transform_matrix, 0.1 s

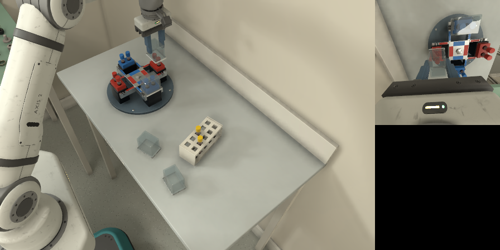R 596 351 159, 0 0 -100, -99 -10 0, 39. Base. Camera 230 -432 818, 33 52 -79, 85 -53 1
matrix: 0.103 -0.995 0.000 0.596 -0.995 -0.103 -0.001 0.351 0.001 0.001 -1.000 0.159; gripper: 0.039
base: 0.000 0.000 0.000

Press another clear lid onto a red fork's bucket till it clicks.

matrix: 0.102 -0.995 0.001 0.597 -0.995 -0.102 -0.001 0.351 0.001 0.000 -1.000 0.140; gripper: 0.030
